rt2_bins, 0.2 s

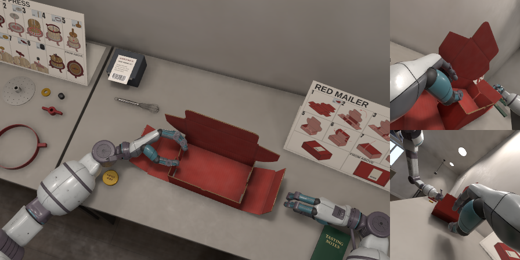R 676 -300 872, 3 79 -61, 2 61 80, 39, tips 21 29 153, 30 88 154, 6 88 154. L 707 122 889, -9 -96 -27, -97 15 -20, 39, tips 27 -32 152, 30 -89 154, 8 -93 155. Base. Camera 325 -127 2194, 35 16 -92, 35 -94 -3

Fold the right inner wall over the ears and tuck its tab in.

0 128 141 126 128 128 128 169 129 127 128 128 129 128 128 128 128 128 128 128 128 128 128 172 128 128 128 128 129 128 128 128 128 128 128 128
